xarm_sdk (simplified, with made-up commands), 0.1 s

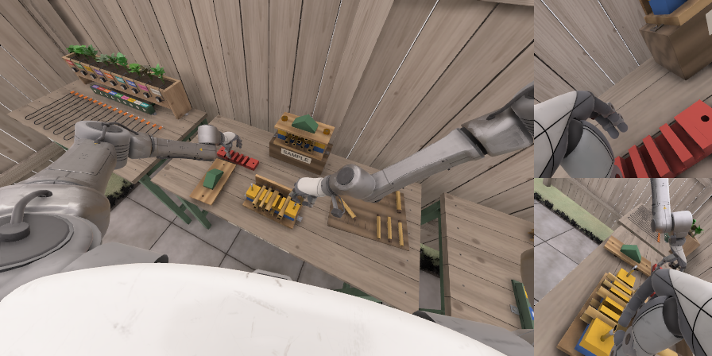R 439 -56 164, 0 0 -100, 30 95 0, 0, tips 18 39 122, 20 61 124, 7 49 68, -11 46 60. L 727 307 59, 3 -1 -100, -96 28 -4, 68, tips 12 -9 134, 25 -94 135, 7 -93 135, -11 -43 72. Base. Camera 127 14 769, 54 11 -83, 19 -98 0
right.set_servo_cartesian([438.5, -55.7, 163.5, -179.8, -0.2, 162.4])
right.set_gripper_position(0)
right.move_thumb(17.8, 39.5, 122.4)
right.move_index(19.7, 61.5, 123.7)
right.move_middle(7.3, 48.5, 68.0)
right.move_ring(-10.7, 46.4, 60.3)
left.set_servo_cartesian([726.6, 307.3, 59.4, -177.9, -0.2, -106.1])
left.set_gripper_position(560)
left.move_thumb(11.8, -9.0, 134.0)
left.move_index(25.2, -93.7, 135.5)
left.move_middle(6.8, -93.5, 135.4)
left.move_ring(-10.7, -43.5, 71.6)
base.move(0.0, 0.0, 0.0)

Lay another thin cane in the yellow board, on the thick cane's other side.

right.set_servo_cartesian([427.9, 7.0, 161.7, -179.8, -0.3, 161.9])
right.set_gripper_position(2)
right.move_thumb(18.7, 48.6, 118.5)
right.move_index(20.9, 52.2, 119.3)
right.move_ring(-10.7, 46.4, 60.2)
left.set_servo_cartesian([726.8, 307.8, 59.5, -177.9, -0.1, -106.1])
left.set_gripper_position(559)
left.move_thumb(12.0, -8.7, 134.0)
left.move_index(25.2, -93.0, 135.5)
left.move_middle(6.9, -93.3, 135.4)
left.move_ring(-10.8, -43.5, 71.9)
base.move(0.0, -0.1, 0.0)
